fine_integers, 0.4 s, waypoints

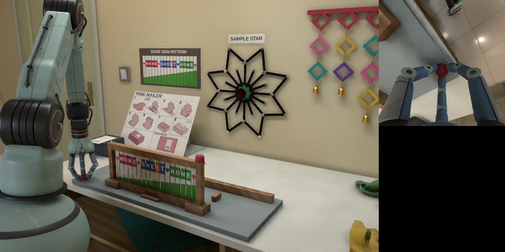R 251 277 40, 0 0 -100, -55 84 0, 23, tips 0 -19 147, 16 9 147, -18 11 146. Base. Camera -364 -849 522, 71 66 -24, 68 -73 -2
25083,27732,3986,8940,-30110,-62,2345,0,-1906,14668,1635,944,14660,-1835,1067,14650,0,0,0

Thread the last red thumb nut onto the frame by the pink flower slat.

25242,27724,10909,14205,-28025,-74,749,0,-1282,14448,979,572,14293,-1114,639,14322,-14,-17,-1
